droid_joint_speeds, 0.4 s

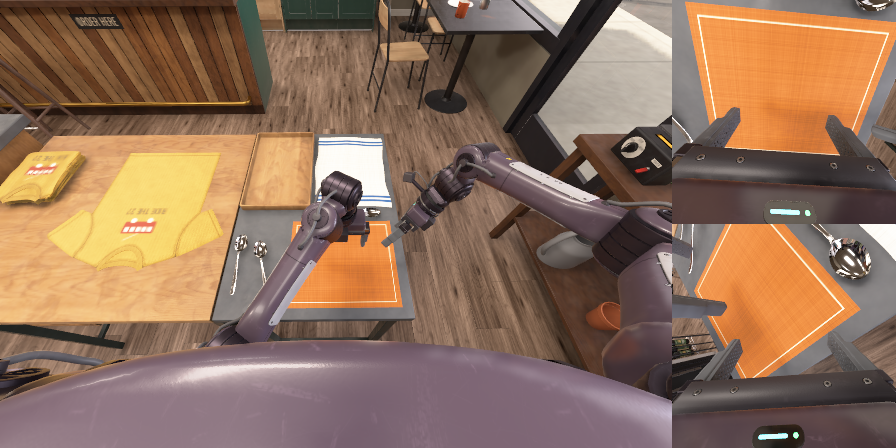R joints 63 46 -80 77 -70 18 66, 485 -167 72, -16 54 -82, 74 -48 -47, 110. L joints 13 -7 -32 96 2 -110 32, 444 -13 98, 0 0 -100, 0 -100 0, 110. Torso joints 788. Base. Head 0 57. Camera 126 -2 685, 54 0 -84, 0 -100 0

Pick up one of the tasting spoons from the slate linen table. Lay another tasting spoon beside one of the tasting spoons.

[0.63, -0.72, -0.62, -0.39, -0.04, 0.07, -0.44, 0.00, 0.00, 0.00, -0.01, 0.00, 0.00, 0.00, 0.01, 0.00, -0.001, 0.000, 0.000, 0.000, 0.00, 0.00]
